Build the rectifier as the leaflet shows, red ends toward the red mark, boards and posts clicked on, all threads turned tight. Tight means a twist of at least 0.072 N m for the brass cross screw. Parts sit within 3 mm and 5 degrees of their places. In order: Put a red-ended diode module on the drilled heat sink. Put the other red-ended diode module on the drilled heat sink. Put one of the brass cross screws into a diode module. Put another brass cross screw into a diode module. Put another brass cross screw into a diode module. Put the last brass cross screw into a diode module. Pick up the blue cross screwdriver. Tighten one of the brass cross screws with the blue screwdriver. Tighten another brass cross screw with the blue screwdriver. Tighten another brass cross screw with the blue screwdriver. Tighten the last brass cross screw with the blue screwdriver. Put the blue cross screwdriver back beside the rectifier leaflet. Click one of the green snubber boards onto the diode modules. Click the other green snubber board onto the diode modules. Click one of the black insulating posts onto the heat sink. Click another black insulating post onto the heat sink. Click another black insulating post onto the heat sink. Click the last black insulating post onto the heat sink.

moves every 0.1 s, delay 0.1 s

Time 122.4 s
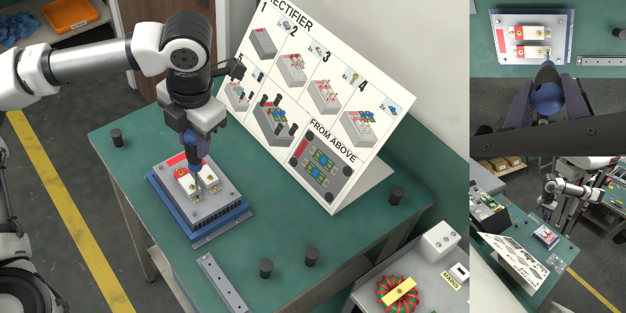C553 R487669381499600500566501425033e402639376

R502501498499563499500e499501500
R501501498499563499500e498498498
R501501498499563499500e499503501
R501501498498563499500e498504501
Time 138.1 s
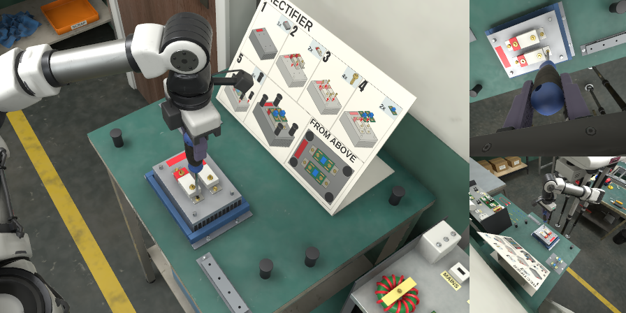C553 R487670381499600500538501408033e402639377

R501501498499563499500e497498498
R501501498499562499500e499504501
R500501498498562499500e498504501
R500501498498563499500e498502500
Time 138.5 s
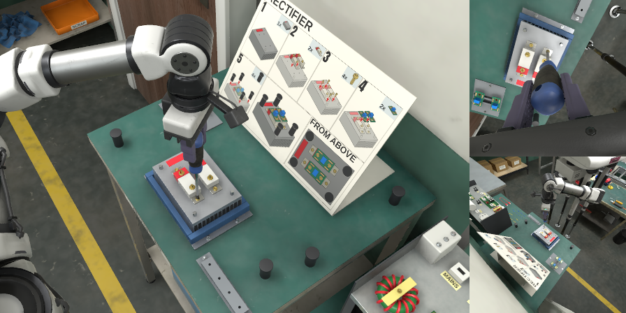C553 R487670380498600501445500417033e403639377

R499501498498563499500e497501499
R499501498498563499500e497501499
R499501499498562500500e497500499
R499501499498562500500e499505502
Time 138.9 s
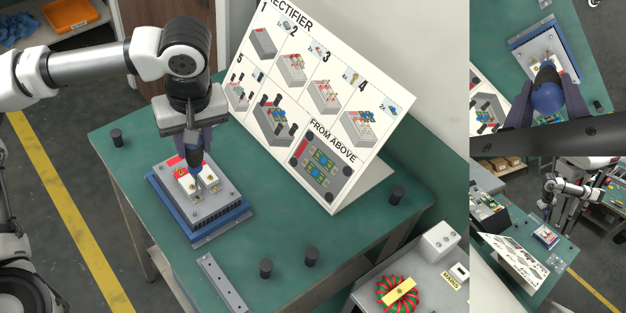C553 R487670380499600501402499478033e402639376

R499501500498563500500e499504501
R499501500498563500500e498502500
R499501501498562500500e499504501
R499501500498558500500e501508504
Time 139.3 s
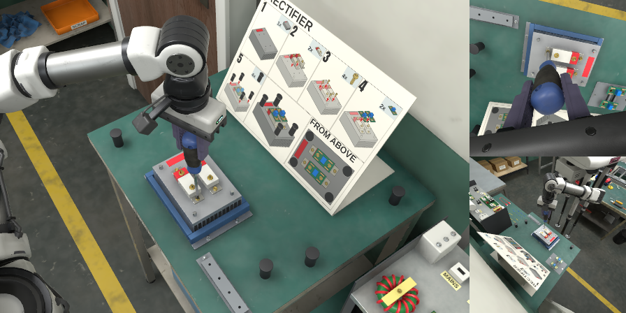C553 R486670380499600502427498568033e401640376

R500498500498539500500
R500495500499513500500e500497499
R500494499499479500500e497485492
R500496499500453500500e494478488
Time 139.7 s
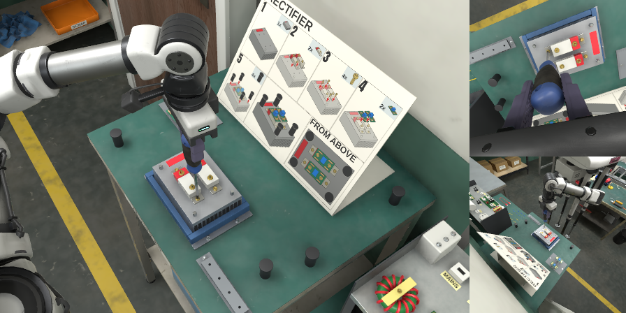C553 R486669380499600501451499587033e402641377

R501499499501440500500e497485492
R502500499501438500500e500495498
R502500500501437500500e501499500
R502500500501437500500e501499500
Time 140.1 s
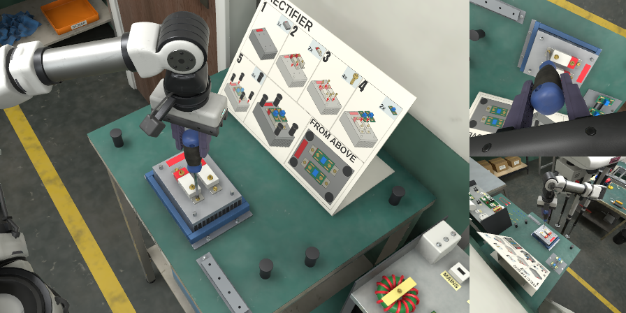C553 R487668379499600500401499514033e401635374

R501500501501438500500e501501501
R501500501501438499500e501502501
R502500501501437499500e501501501
R501500501501437500500e501501501
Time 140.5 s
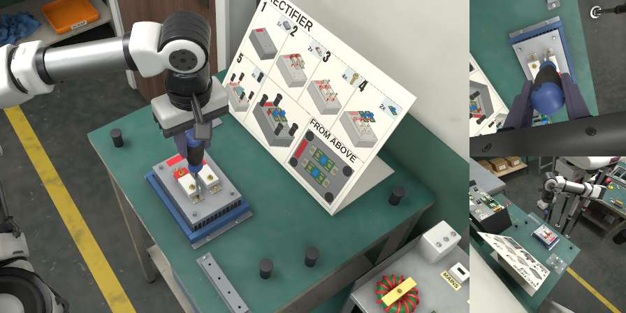C553 R487668380500600501426500433033e401635374

R501500501500438500500e502502502
R501500502501438500500e501501501
R500499502501437500500e500500500
R500499502501437500500e500499499
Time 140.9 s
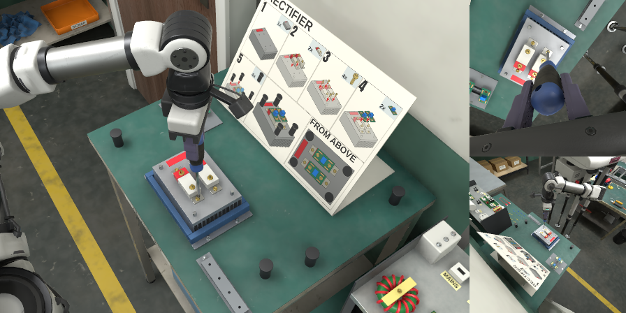C553 R488668380499600501492501400033e402636375

R499500501501438500500e499501500
R499500501501438500500e499500500
R499500501501437500500e498500500
R498500501501437500500e498499499
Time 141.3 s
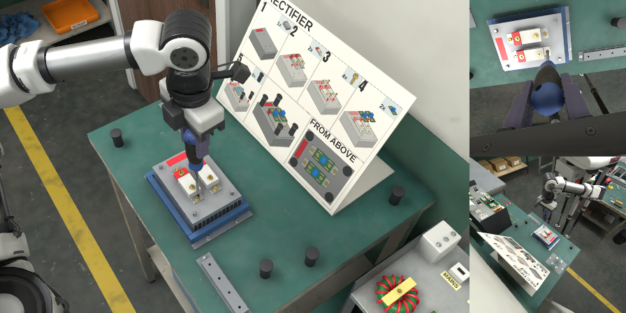C553 R487668381499600501578501438033e401635374

R498500501501438500500e498500499
R498499500501438500500e498500499
R498499500501437500500e498501500
R498500500501441500500e498501500
